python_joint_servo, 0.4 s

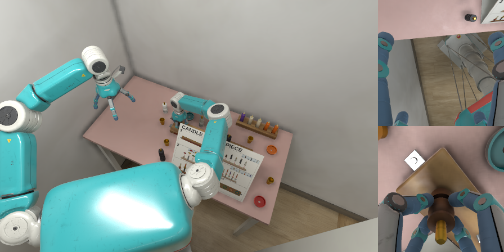R joints 69 47 -87 70 90 -66 162, 533 -298 68, -1 1 -100, -57 -82 0, 28, tips 0 -21 123, 21 0 123, 0 21 123, -21 0 123. L joints 117 23 -69 67 -66 104 -16, 419 -23 485, 0 0 -100, 0 -100 0, 126, tips 0 73 123, 73 0 123, 0 -73 123, -73 0 123. Torso joints 547. Base. Camera -189 -175 1177, 53 -13 -84, -24 -97 0
right.servo_j([1.211, 0.826, -1.526, 1.226, 1.573, -1.146, 2.820])
right.gripper.move(0.028)
right.move_thumb(0.000, -0.021, 0.123)
right.move_index(0.021, 0.000, 0.123)
right.move_middle(0.000, 0.021, 0.123)
right.move_ring(-0.021, 0.000, 0.123)
left.servo_j([2.042, 0.406, -1.210, 1.178, -1.150, 1.812, -0.286])
left.gripper.move(0.126)
left.move_thumb(0.000, 0.073, 0.123)
left.move_index(0.073, 0.000, 0.123)
left.move_middle(0.000, -0.073, 0.123)
left.move_ring(-0.073, 0.000, 0.123)
torso.move(0.547)
base.move(0.000, 0.000, 0.000)

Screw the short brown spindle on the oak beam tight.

right.servo_j([1.218, 0.830, -1.535, 1.232, 1.578, -1.141, 2.087])
right.gripper.move(0.036)
right.move_thumb(0.000, -0.023, 0.123)
right.move_index(0.024, 0.000, 0.123)
right.move_middle(0.000, 0.024, 0.123)
right.move_ring(-0.025, 0.000, 0.123)
left.servo_j([2.045, 0.405, -1.209, 1.172, -1.149, 1.815, -0.288])
torso.move(0.546)
